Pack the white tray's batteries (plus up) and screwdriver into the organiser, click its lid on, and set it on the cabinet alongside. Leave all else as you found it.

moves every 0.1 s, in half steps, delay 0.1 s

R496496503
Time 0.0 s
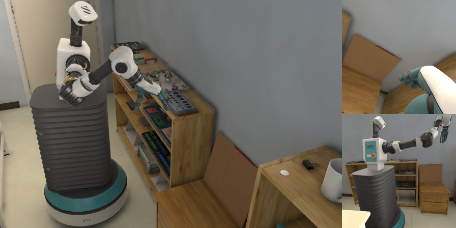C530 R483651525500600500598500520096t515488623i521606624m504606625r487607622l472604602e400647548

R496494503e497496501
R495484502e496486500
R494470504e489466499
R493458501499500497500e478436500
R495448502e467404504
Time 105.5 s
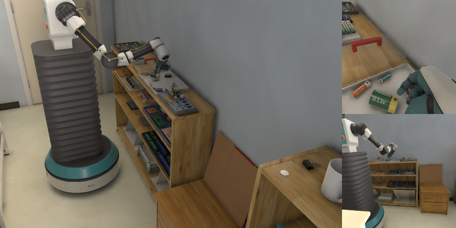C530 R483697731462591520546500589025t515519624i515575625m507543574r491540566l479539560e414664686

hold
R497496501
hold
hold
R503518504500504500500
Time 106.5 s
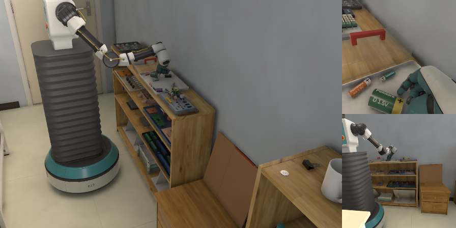C530 R483706734462590519545500590025t515519624i515575625m507543574r491540566l479539560e414665693

hold
hold
Rt500505500i500496500
hold
Rt500505500i500496500
Rt500504500i500496500
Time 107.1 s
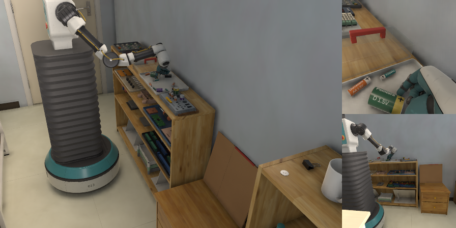C530 R483707734462590519545500589021t515522624i515573625m507543574r491540566l479539560e414665693

Rt500504500i500496500
Rt500504500i500496500
Rt500500499i501500500
Rt500506499i501493499m500500499r500500499l500500499
Rt501513497i502486497m500500497r500500497l501500497
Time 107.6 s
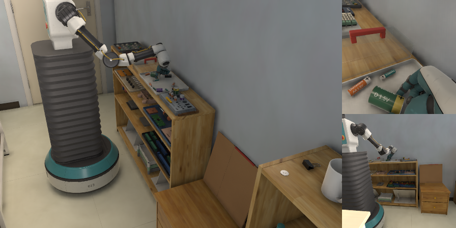C530 R483707734462590519545500589016t515525624i515570625m507543574r491540566l479539560e414665693

Rt501518495i502482495
R498486499m500500497r500500497
R499470497499502497500t502519495i502482495m500500497r500500497l501500497
R504452482494504490500t502518495m500500497
R514438458488510479500m500500497r500500497
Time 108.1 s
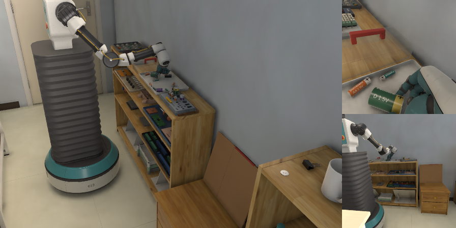C530 R483705734462591519545500589014t515527624i515568625m507543570r491540562l479539556e414665692

R524430429482514469500m500500497r499500497l500500498
R531428412477518462500
R535430403474520458500m500500497r500501497l500501498
R536432402471522456500
R539438401468522457500
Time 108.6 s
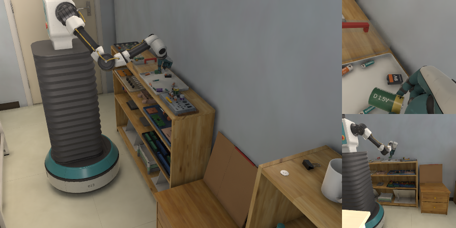C530 R490692719485598509554501584014t515527624i515568625m507543566r490540559l479539553e410664677

R539442399466524456500m500501499r499501499l500501499
R539448399463524457500
R540454397461522458500
R544462395458522459500m500501499r500501499l500501499
R547472394455524460500
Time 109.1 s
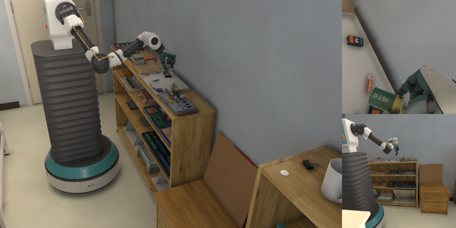C530 R502677691523595477571500571014t515527624i515568625m507544563r490541557l479541552e404659662

R547490394454524461500
R547514394452524462500
R539544408457522470500
R530574432466516478500
R518582460478510487500
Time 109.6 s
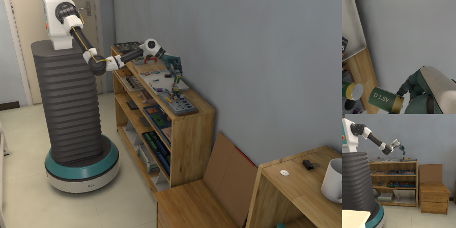C530 R514677663540569440583500556015t515527624i515568625m507545563r490542556l478542551e401662663

R506574483
R499548497
R497520501498500499500
hold
hold
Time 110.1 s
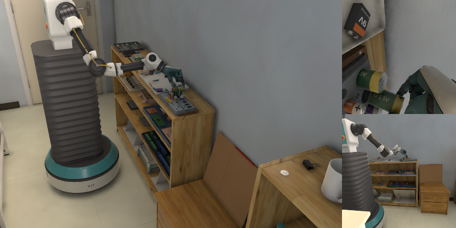C530 R517691658542560432585500552015t515527624i515568625m507545563r490542556l478542551e399668669

R497504501502500505500
R496510500504498509500
R497510501
R497504501
R500500500502500501500
